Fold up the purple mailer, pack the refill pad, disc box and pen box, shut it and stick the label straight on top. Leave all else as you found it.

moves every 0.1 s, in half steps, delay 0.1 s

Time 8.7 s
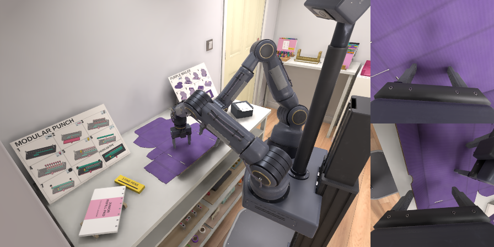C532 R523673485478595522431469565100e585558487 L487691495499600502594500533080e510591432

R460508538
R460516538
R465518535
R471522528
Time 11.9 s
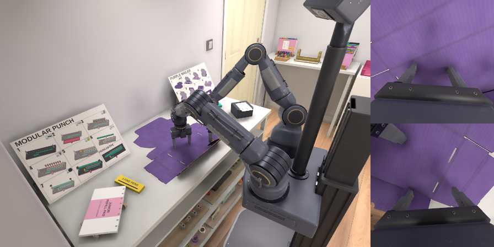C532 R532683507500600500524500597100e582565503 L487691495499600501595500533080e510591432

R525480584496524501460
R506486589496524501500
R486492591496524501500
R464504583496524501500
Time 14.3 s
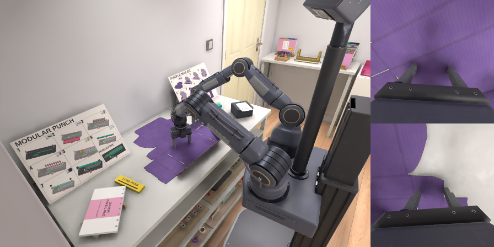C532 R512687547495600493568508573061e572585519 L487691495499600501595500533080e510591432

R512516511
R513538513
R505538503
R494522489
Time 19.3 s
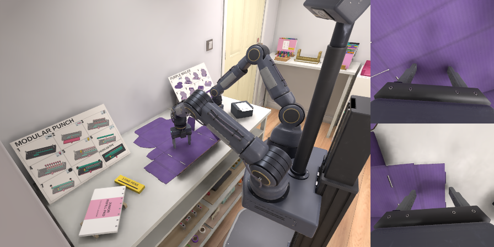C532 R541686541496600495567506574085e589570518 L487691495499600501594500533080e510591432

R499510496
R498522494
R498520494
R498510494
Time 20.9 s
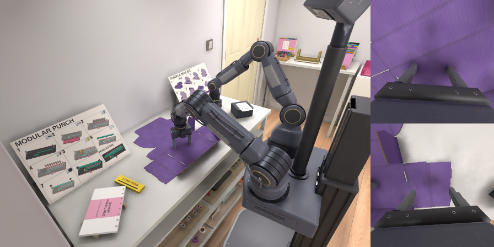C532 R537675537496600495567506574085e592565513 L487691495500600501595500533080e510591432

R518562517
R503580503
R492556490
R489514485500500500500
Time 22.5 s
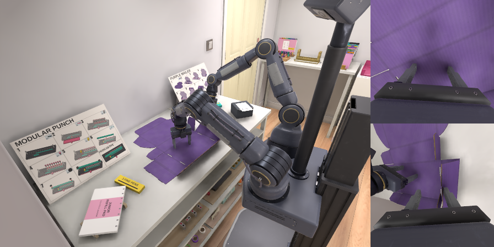C532 R522662521473591470562540567058e599564516 L487691495500600501595500532080e510591431

R456496449496498506500
R460508454499500503500
R466520461
R473526469501500497500
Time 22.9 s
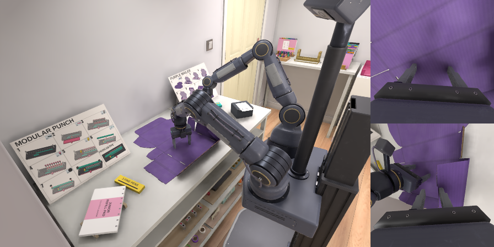C532 R512661509469589466560546566035e594565515 L487691495500600501595500532080e510591432

R486520482
hold
hold
hold
R506490504505500496500
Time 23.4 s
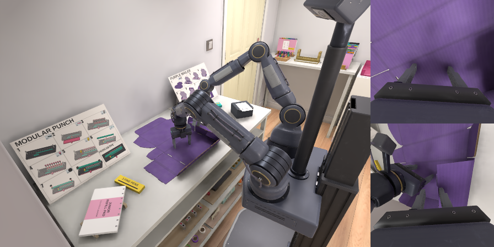C532 R509664506470589466560545566035e590567514 L487691495500600501595500532080e510591432

R512474511510500491500
R522456522516500484500
R535448537521500481520
R536440539525500479500
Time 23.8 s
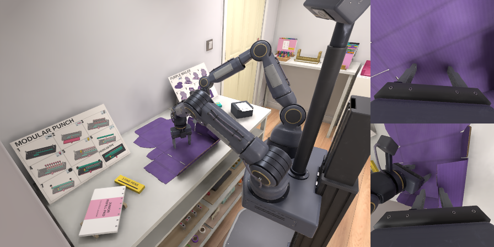C532 R511659509476593473563537569035e591564510 L487691495500600501595500532080e510591432

R529442531525500479540 L506526492497500499460
R509484510518500484540 L501504491497496499460
R491532490511500488540 L497476484497490499460
R477570476508500491540 L486448463500484500500
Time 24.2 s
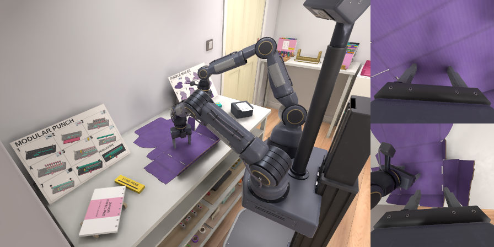C532 R516649515488598487566518573059e592560504 L487691495500600501595500533080e510591431

R472586467508500493529 L481430437500484500460
R474594464509500495500 L478436414500484500460
R475594468509500495500 L478446406500486500460
R482590478508500493500 L480452406500486500460e502456422
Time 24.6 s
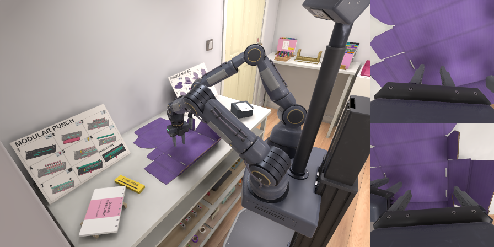C532 R510667509495600494567508574110e579566501 L483678482500600500590500544040e511580420

R489588487508500493500 L482454405500484500500
R496570495507500496500 L492460406500486500500
R499554498507500496500 L508464401498486501500
R502532499 L530478404497486499500
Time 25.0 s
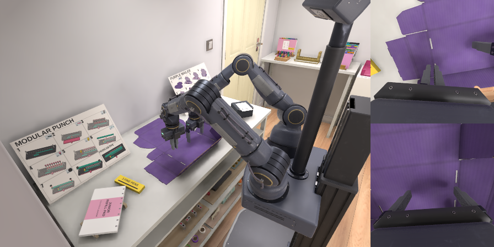C532 R507686505500600500567500574110e566575497 L479669461500600501584500554001e514569403

R503522501 L550488408499484498500
R503520501500500500500 L559496411500484500500
R503520501 L561506415498486501500
R504520501 L547536436497486499500
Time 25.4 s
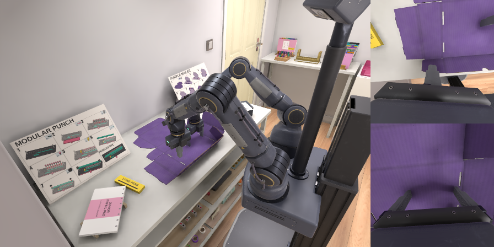C532 R507690505501600501567499574110e564578497 L488665441500600501578500563000e523560388

R504520501 L533562460499484498500
L519564481500484500500
L510548499500486500500
L498528526
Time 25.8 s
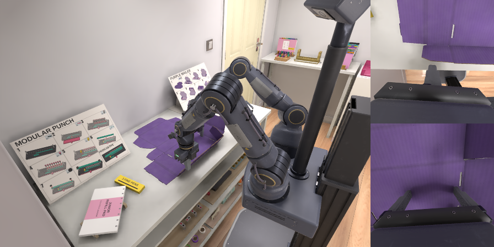C532 R507691505500600500567500574110e564578497 L496676431500600500570500572000e524560386

L483510545
L471502547
L463500542
L469500548
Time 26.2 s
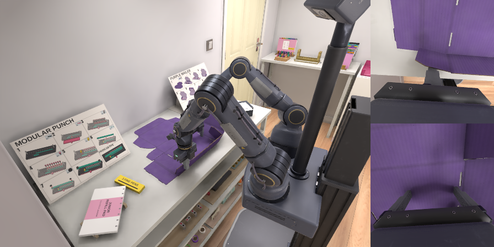C532 R507690505500600500567500574110e564578497 L493680438500600500568500574000e519563393

L480500561
L493498576
L505498578
L524498566
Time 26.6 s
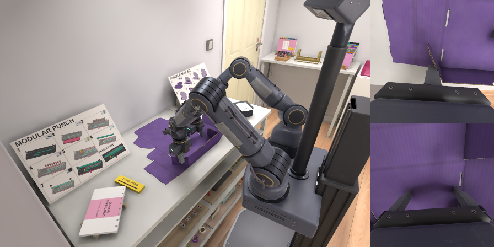C532 R507690505500600500567500574110e564578497 L488680451500600500568500574000e516567401

L543502547
L565516538
L577528536
L554524522
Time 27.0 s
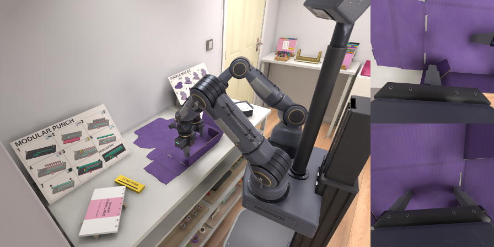C532 R507691505500600500567500574110e564578497 L496681462500600500568500574000e518568410

L521518508
L484514490
L455508477501500497500
L422502460501498497500
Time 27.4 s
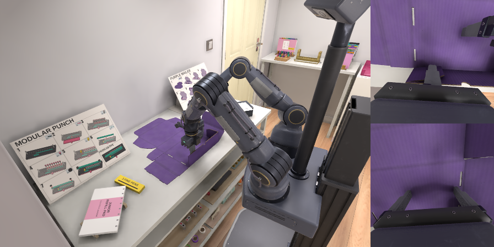C532 R507690506500600500567500574110e564578497 L501682465500600501568499573000e519568412

L406498451501498497540
L404494449501500497540e462522455
L402492456502502499540
L399490480504502499540
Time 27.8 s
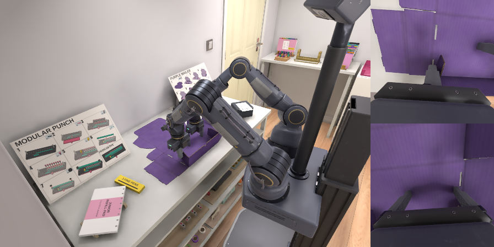C532 R507690505500600500567500574110e564578497 L484680457503600502567496574000e512572404

L403494504504500499540
L408504528502500499540
L416512546502500499535
L425520560504500499500
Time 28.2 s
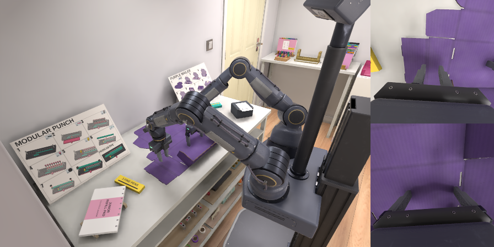C532 R507691505500600500567500574110e564578497 L462680458504600504568494573039e504581404

L439526564504500499500
L453524557504500499500
L468520544
L483510525502498499500
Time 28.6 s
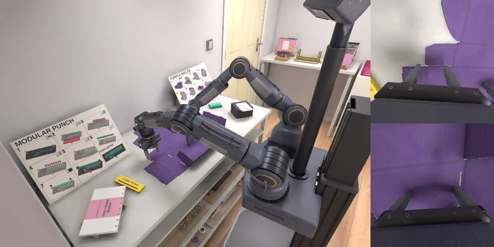C532 R507691505500600500567500574110e564578497 L448685470507600507568491573060e497598415

L495502510
hold
hold
hold
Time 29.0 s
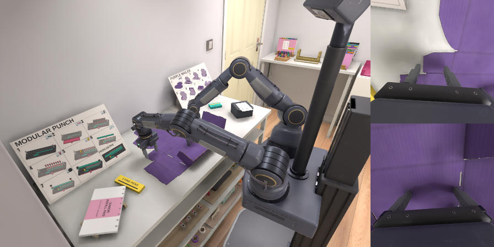C532 R507691505500600500567500574110e564578497 L446686474507599508567490574060e496603419

hold
R504522501 L505512496
L509524495500498500500
R504524501 L508522498
R504526501 L507512502
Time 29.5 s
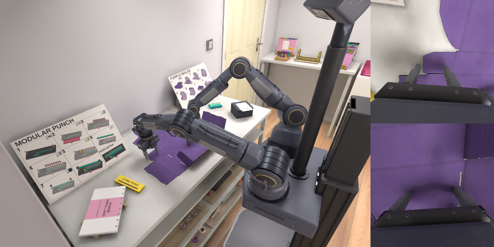C532 R507691505500600500567500574110e564578497 L447689473507599508566490574060e496603418

L509504508
L510498511
L510490511
L510478511
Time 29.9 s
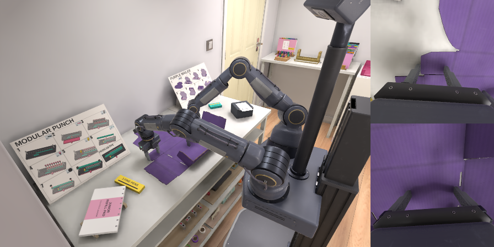C532 R507691505500600500567500574110e564578497 L448690474506600507566490574060e496603419

R504526501 L513462515
L514454517
L504480505
L492516490
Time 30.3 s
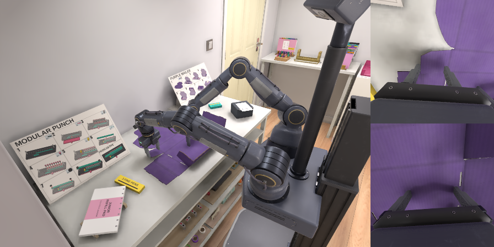C532 R507690505500600500567500574110e564578497 L449683475506600507566491575060e498600419

L489538487
L496538495
L509524508
L513504515
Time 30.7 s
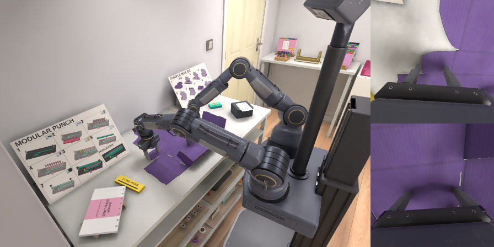C532 R507691505500600500567500574110e564578497 L447689474507599508566490574060e496603419

L513480513
L514462517503500497500
L519448521510500491500
L523442526518502484500
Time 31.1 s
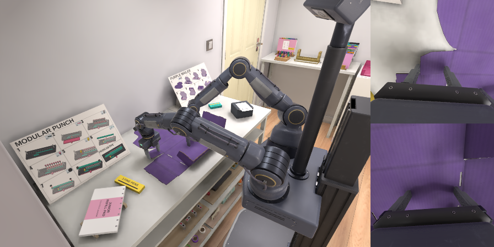C532 R507691505500600500567500574110e564578497 L448686475506600507566490575060e497601419

L529440531525502479500
L533444536526500477500
L538454540526500477500
L540462544526500477500
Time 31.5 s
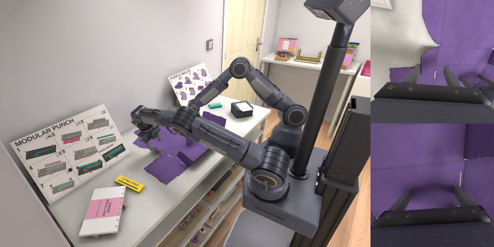C532 R507691505500600500568500574110e564579497 L453674480519596521564471572060e497599415

L543480547517500486500
L546500552
L548514552
L545520546
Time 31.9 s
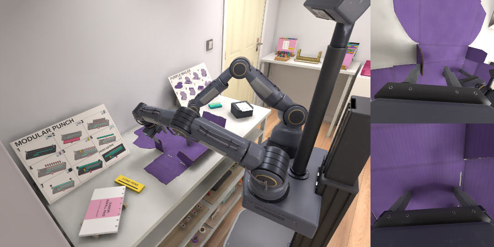C532 R507691505500600500568500574110e564579497 L462669490528590532560457567060e497599415

L536528541
L533538538
L529548531
L522548522e494528513
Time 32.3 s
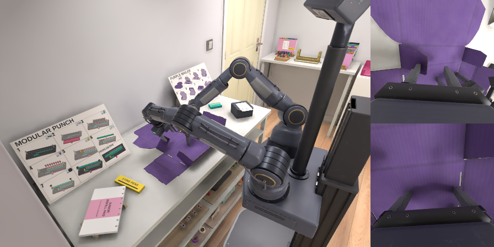C532 R507691505500600500568500574110e564579497 L471676500529590532560457567060e499600421

L512530511e494520506
L502506499500500500525
L486482482497500503500
L469464464492500507500
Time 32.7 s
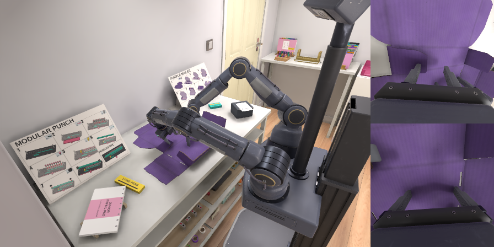C532 R507691505500600500568500574110e564578497 L473682502529590532560457567060e498603422

L455448452490500509500
L449440441489500510500
L450444430489500510500
L457454426489500510500
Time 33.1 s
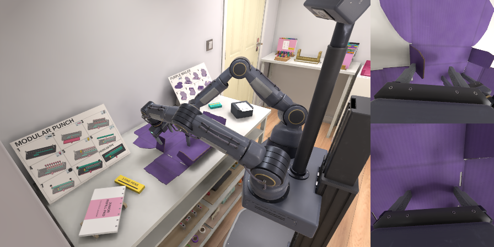C532 R507691505500600500568500574110e564578497 L464672492523594526563465570085e499597419

L470470413488500508500
L484488406488500508500
L494504399489500510500
L503516400490500509500
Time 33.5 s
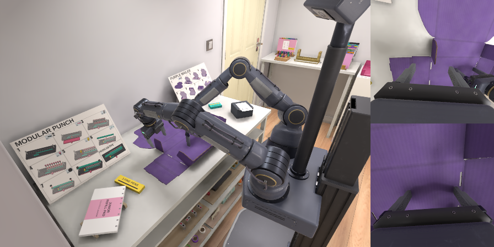C532 R507691505500600500568500574110e564578497 L457666474516597518564476573085e500588409

L504528402489500510500
L502540409489500510500
L499556433488500508500
L497572451488500508500
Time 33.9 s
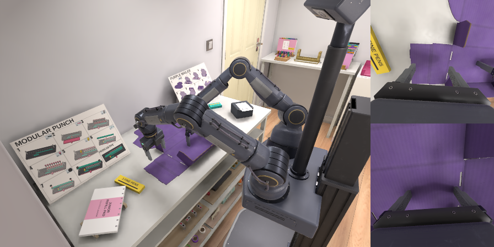C532 R507691505500600500568500574110e564579497 L458670456509599511566485574085e503580398

L496566476
L496552489
L497528497
hold
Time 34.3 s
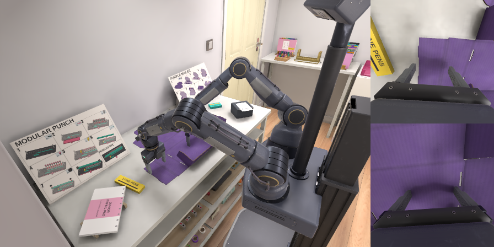C532 R507691505500600500568500574110e564578497 L457685446505600505566493574085e501583398

hold
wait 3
L501500502
hold
hold
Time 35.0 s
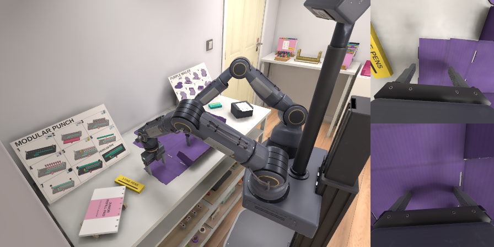C532 R507691505500600500568500574110e564578497 L456686446505600505566493575085e500584398

hold
L501510504
L502520506
L504520505
L504512505
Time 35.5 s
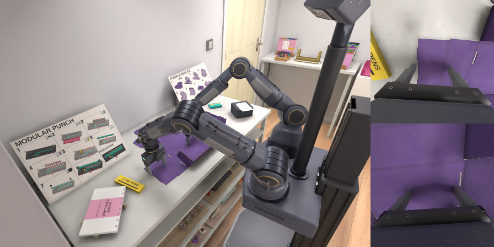C532 R507691505500600500568500574110e564578497 L456688447505600505566493575085e500585399

L506504506
L509498510
L509486510500502500500
L512468511
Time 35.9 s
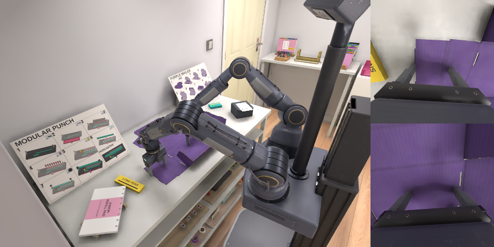C532 R507691505500600500568500574110e564578497 L457690448504600505566493575085e499586400

L516448516
L522436522
L529430531e523468493
L530436532
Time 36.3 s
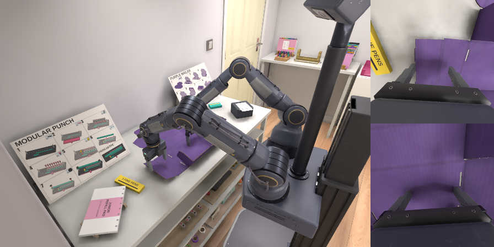C532 R507691505500600500568500574110e564578497 L459680449504600504567494574085e503580400

L510474511
L489514485
L476534470
L474540471
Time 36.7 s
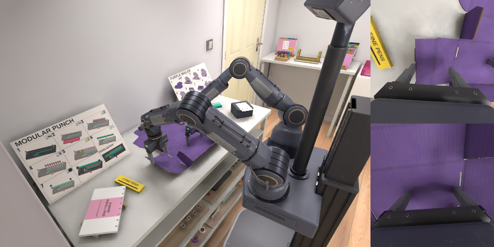C532 R507691505500600500568500574110e564578497 L460674451504600505567493574085e505578399

L484562484
L497582497
L509558508
L513516513
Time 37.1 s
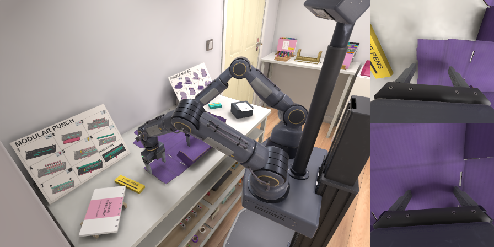C532 R507691505500600500568500574110e564578497 L457688447505600505567493574085e500585399

L513480513
L516460516
L523446524
L530440532503500497500
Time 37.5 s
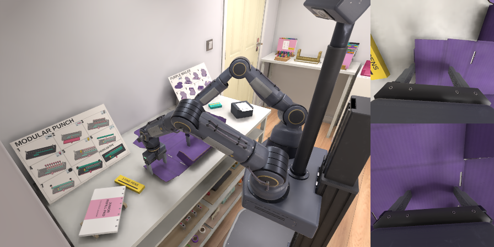C532 R507691505500600500568500574110e564578497 L457688448504600504567494574086e501584400

L539436542513500489500
L545434548523500480487
L549438553528500476500
L550440555527500474475
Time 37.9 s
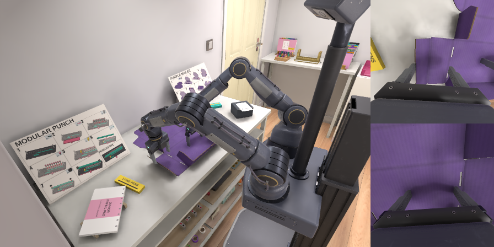C532 R507691505500600500568500574110e564578497 L464673456511599512566484574085e504578398

L552446557527502474500
L550456555526500477485
L547470554520500483500
L546482552512500492488
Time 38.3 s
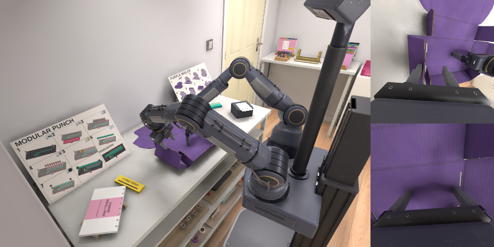C532 R507691505500600500568500574110e564578497 L474662467527591530561459568047e504578394

L546498550505500496500
L540508546
L536520539498500501500
L526524529497500503500
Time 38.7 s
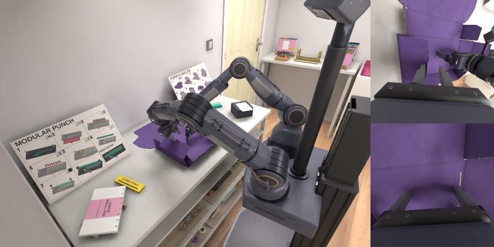C532 R507691505500600500568500574110e564578497 L484661478531588535559453566035e505578397

L513506513494500506500
L496482495490500509500
L479460475485500513500
L467448462479500519520e527472498
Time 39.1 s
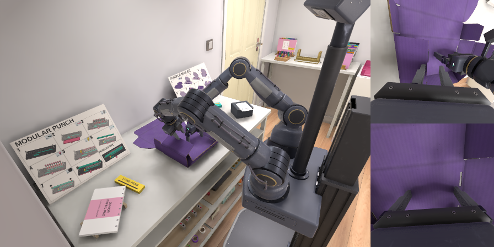C532 R507691505500600500568500574110e564578497 L487661481527591531561459568035e507576401

L464438461475500521500
L469442470477500520523
L464468493482500514500
L457500516488500508500
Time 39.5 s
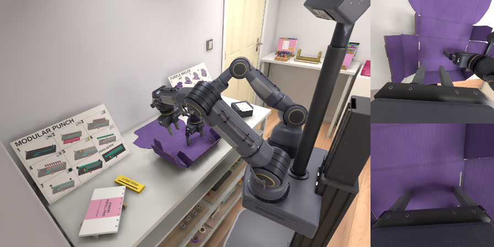C532 R507691505500600500568500574110e564579497 L480649474514598515565480573042e513570402

L441522532493500504500
L431528539495502504500
L428530543493502504500
L428536543493500504500
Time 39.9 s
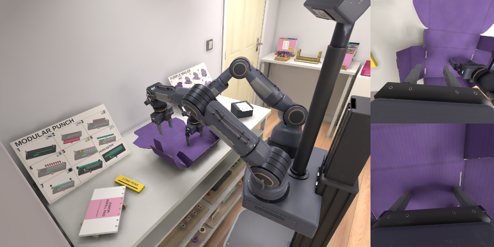C532 R507691505500600500568500574110e564578497 L468652479509599508566487574058e509579413

L438548537494500506500
L449564529494500506500
L468570517496500506500
L482574508495500504500
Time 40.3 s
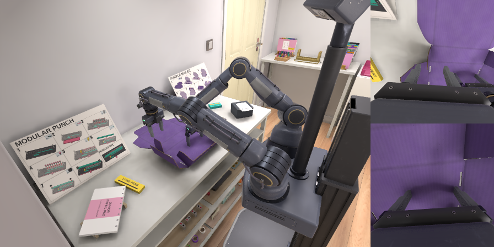C532 R507691505500600500568500574110e564578497 L454662487506600503567494574058e504598429

L492562501493500504500
L497546499493500504460
L501520502497500505460
L503504503499500503460
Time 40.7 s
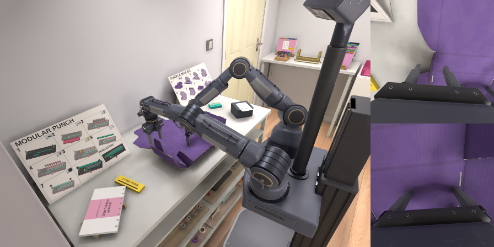C532 R507691505500600500568500574110e564578497 L452675488503600498567499574058e503606433

L505494503500500500460
L505494503500500500466
L505494503
L503496503
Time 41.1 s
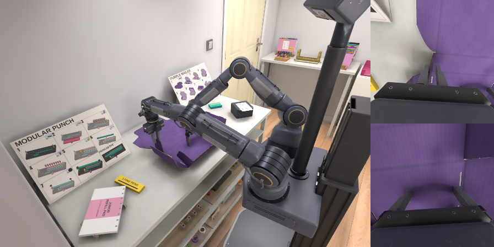C532 R507691505500600500568500574110e564578497 L452675489502600498567500574017e504606433

hold
L501496502
hold
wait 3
L502496499500500500507
